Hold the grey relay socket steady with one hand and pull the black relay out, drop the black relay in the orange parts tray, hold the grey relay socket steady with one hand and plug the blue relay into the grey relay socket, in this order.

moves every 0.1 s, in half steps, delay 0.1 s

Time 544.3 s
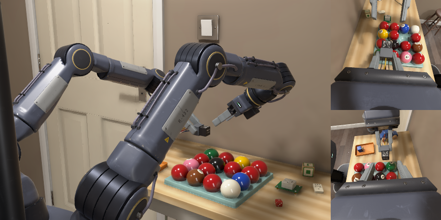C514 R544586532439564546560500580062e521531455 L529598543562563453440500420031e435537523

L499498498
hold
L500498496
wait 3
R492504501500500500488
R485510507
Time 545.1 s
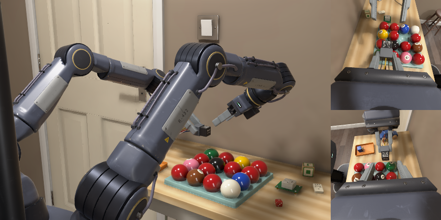C514 R544586532439564546560500580062e521531455 L529598543562563453440500420031e435536522

R475520513
R469528518
R463534521
R466532522
R471526518
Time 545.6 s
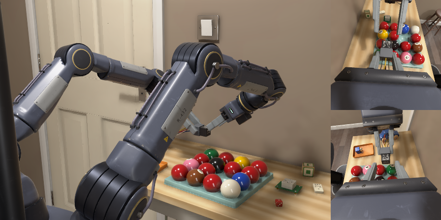C514 R538592536439564546560500580050e519531457 L529598543562563453440500420031e435536522

R478520514
R484514509
R489508505e492504512
R494502501
hold
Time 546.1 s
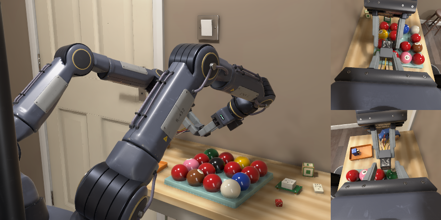C514 R533598540439564546560500580050e517532460 L529598543562563453440500420031e435536522

hold
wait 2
R497498499500500500460
R497498499500500500460
R497498499500500500460
R499498498500500500460
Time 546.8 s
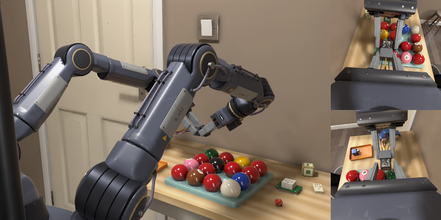C514 R533598540439564546560500580035e517532460 L529598543562563453440500420031e435536522

R499498498500500500472
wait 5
R502498495 L495498502
R506498493 L491498504
R509498491500498500500 L488498508503500501500
R513500490501494502500 L485498511
R515500489503494503500
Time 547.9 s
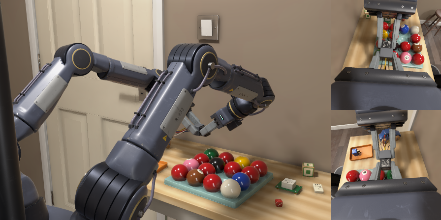C514 R533597540438563546559500581027e518533461 L529598543562563453440500420031e435536522

R515500489503494503500
R514498487498502496500
R514498487493508490500
R514498487490514487500
R514498487490514487500
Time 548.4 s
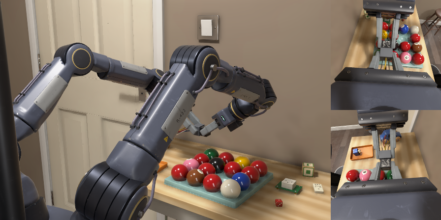C514 R533597539437563546558500581027e518533460 L529598543562563453439500421031e435536522

R515500489495506494500
R516500491501496502500
R517502490505490506500 L486500513
R515500489506488508500
R515500489502498499500
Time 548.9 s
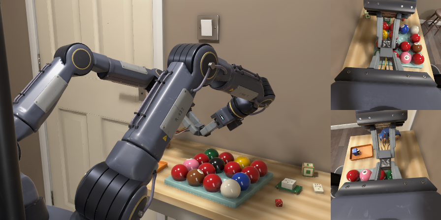C514 R533598539437564545559500581027e518533460 L529598543562563453440500420031e435536522

R514498487494508492500
R514496487490514487500
R516498486489516485500
R517500488497506493500
R517500490503496501500
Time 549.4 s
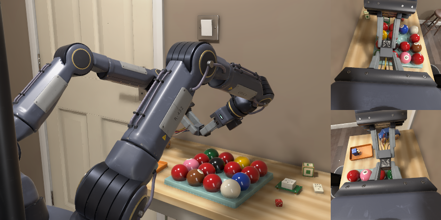C514 R533597539442567546563500578027e516530459 L529598543562562452439500421031e435536523

R517502490506488508500
R517500490505488506500
R515500489500498500500
R514498487494510492500
R514496487492516486500
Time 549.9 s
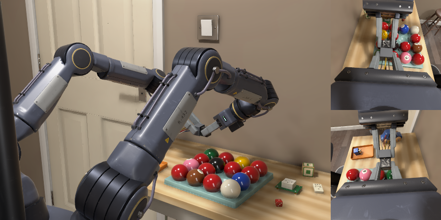C514 R534598539435561545557500582027e520534460 L529598543562563453439500420031e435536522

R516496486489516485500
R517500488495506494500
R517502490501494502500
R519502489505488506500
R517500490505488506500 L484500514
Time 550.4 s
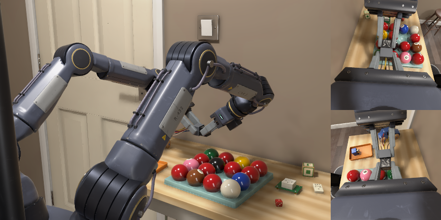C514 R533598539439565546561500580027e517531459 L529598543562563453440500420031e435536522

R517498488502498499500
R516498486494510492500
R516496486492516486500 L482498515502498504500
R518496485489516485500 L483500516
R518500487495506494500
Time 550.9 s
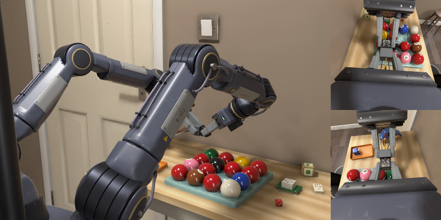C514 R534597539440565546561500579027e517530459 L529598542562563453439500421031e435536522

R519502489503496501500
R521502488505488506500
R520500486505488506500 L482498515
R518500487503492503500
hold
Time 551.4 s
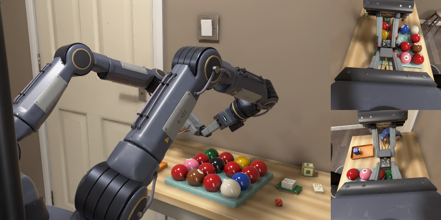C514 R534598539435561544556500583027e520534460 L529598542562563453440500420031e435536522

L481500517
hold
R518498485498502496500
R518498485495508494500 L482500515
R518498485492512488500 L484500514
R518496485489516485500
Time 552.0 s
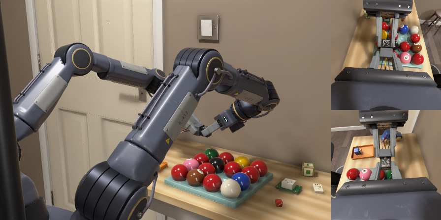C514 R534598539436562545558500582027e519533459 L529598542562563453439500420031e435536522

R518496485489514485500
R517498488497506493500
R519500489503496503500
R519502489506488508500
R519500489505488506500
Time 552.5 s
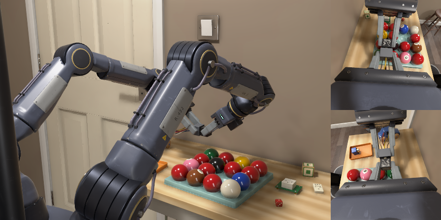C514 R534597538438564546560500580027e519533459 L529598542562563453440500420031e435536522

R517500488499498498500e504508505
R512496488493510490500e484486498
R497494497492514488500 L496496500
R497496499493514490500
R499498498499502498500
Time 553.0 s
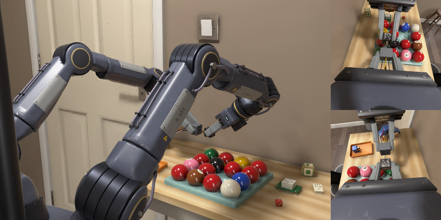C514 R536597537441566546561500579027e518531459 L527598544561564454440500420031e434536523

R499498498505492506500
R500502500509486511500
R500500500509488509500
R499498498501496502500
R497496497495508494500
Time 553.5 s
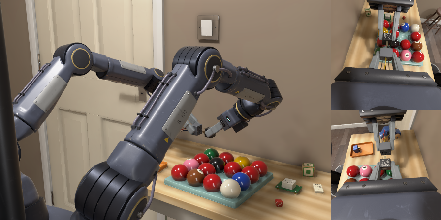C514 R537598537436562545557500582027e520534460 L527598544561564454440500420031e434536523

R497496497492514488500
R498496496493512490500
R499498498498502496500
R500500500505492506500
R500502500508486512500 L498498501
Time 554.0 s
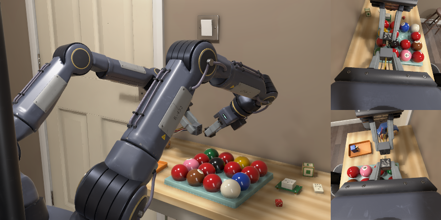C514 R537597537442568546562500579027e518531459 L527598544561564454440500420031e434536523

R501500497507488510500
R499498498501498502500
R498496496498508495500
R498496496493514490500
R498496496492512488500
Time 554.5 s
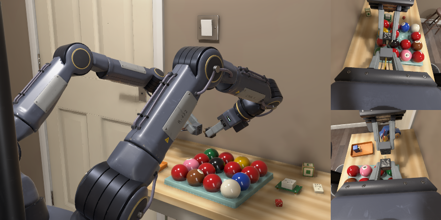C514 R537598537438564545559500581027e520533459 L527598545561564454440500420031e434536523

R499498498498502496500
R500500500505492506500 L497500499
R500502500508488512500 L497500499
R499498498507488510500
R498498496501496502500
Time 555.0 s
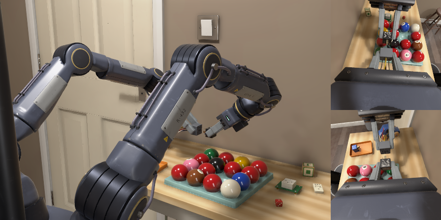C514 R537598537438564545559500580027e520533459 L527598545561564454440500420031e434536523

R498496496495506494500
R497496497492514488500
R498496496492514488500
R499498498495510494500 L497498499
R500498500498504496500
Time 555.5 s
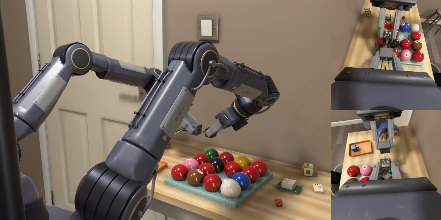C514 R537597536443568546563500578027e517530458 L527598545561564454440500420031e434536523

hold
hold
hold
Re509504496
Re521504484
R499498498e530506478
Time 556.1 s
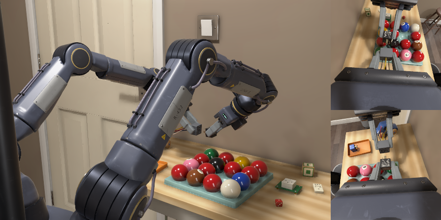C514 R537597536445570546564500577027e517529457 L527598545561564454440500420031e434536523

Re530506478
Re530508478
Re530508478
R502496495500502500500
R505496491500506500500
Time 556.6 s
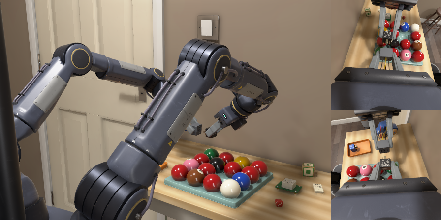C514 R537597536445570546564500576027e524530450 L527598545561564454440500420031e434536523

R503496488500512500500
R496498482500520500500
R481498478502528499500 L499498498
R464502474502534499500
R447506475500536500500 L499498498
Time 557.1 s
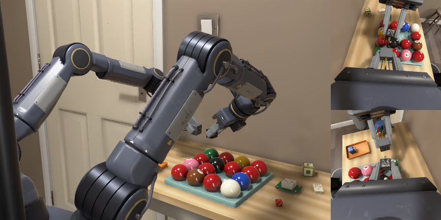C514 R537597533452569554575500567027e522525443 L527598545561564454440500420031e434536523

R437510476500538500500 L501498497
R428510477502538499500
R428510476502538499500 L500498496
R428512476501538502500 L500498496
R430512477501538502500 L502500495499500498500
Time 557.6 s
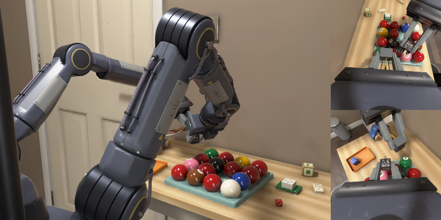C514 R519600526475568569594499535027e509513426 L527598544561564454440500420031e434536522

R430512477500538500500
R428512476500538500500 L501500497
R430512477500538500500 L500498496
R432514476500538500500 L502498495
R431512474502538499500e504502514
